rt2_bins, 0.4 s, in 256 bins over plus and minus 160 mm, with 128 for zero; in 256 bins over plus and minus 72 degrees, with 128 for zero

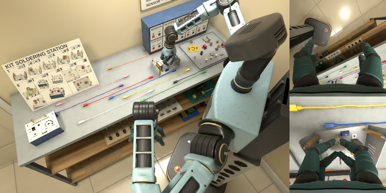R 449 -322 47, 2 2 -100, 60 80 3, 5, tips 19 -11 130, 19 11 131, -19 6 130, -19 -5 130. L 298 244 216, 0 0 -100, 94 35 1, 112, tips 19 66 131, 19 -66 131, -19 -66 131, -19 66 131. Base. Camera 137 479 963, 29 -46 -84, -88 -47 -5

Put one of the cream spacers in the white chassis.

0 128 128 128 128 128 128 219 128 114 132 128 148 136 128 145 135 128 111 135 128 128 128 128 128 128 0 128 128 128 128 128 128 128 128 128 128 128 128 128 128 128
